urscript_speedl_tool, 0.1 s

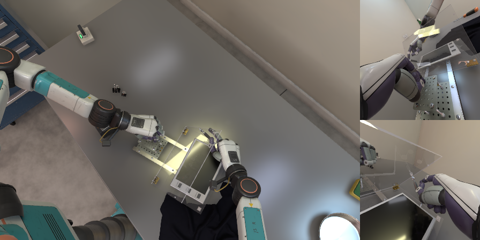R 52 835 217, -44 82 37, 13 -35 93, 0, tips 33 78 94, 30 109 115, 5 29 74, -8 26 69, -19 29 65. L -146 816 244, 32 94 -13, -94 33 9, 0, tips 22 -44 80, 20 -39 114, 6 -36 87, -9 -31 78, -20 -32 71. Camera 886, -7 93 36, 100 8 0

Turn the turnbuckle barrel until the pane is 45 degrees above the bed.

speedl(in_tool([0.022, -0.016, 0.048, 0.00, 0.00, 0.00]), a=5) # right
rq_move(255) # right
set_thumb([0.000, 0.000, 0.000]) # right
set_index([-0.007, 0.010, 0.004]) # right
set_middle([0.000, 0.000, 0.000]) # right
set_ring([0.000, 0.000, 0.000]) # right
set_little([0.000, 0.000, 0.000]) # right
speedl(in_tool([0.000, 0.000, 0.000, 0.00, 0.00, 0.00]), a=5) # left
rq_move(255) # left
set_thumb([0.000, 0.000, 0.000]) # left
set_index([0.000, 0.000, 0.000]) # left
set_middle([0.000, 0.000, 0.000]) # left
set_ring([0.000, 0.000, 0.000]) # left
set_little([0.000, 0.000, 0.000]) # left
